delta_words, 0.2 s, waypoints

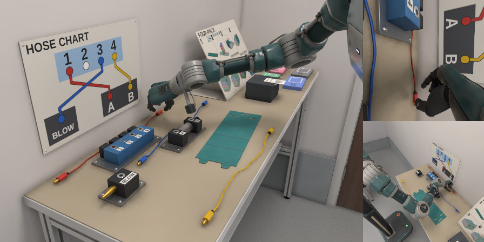R -79 447 1045, -7 75 66, -99 0 -11, 15, tips 15 25 124, 15 68 125, 6 44 75, -10 40 66, -21 39 60. Base. Camera 488, 0 43 90, 100 0 0

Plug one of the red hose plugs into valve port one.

R right 4 down 19 away 10 ccw 3 close 1t500500501i500500500m500500500l501500500 B499499499
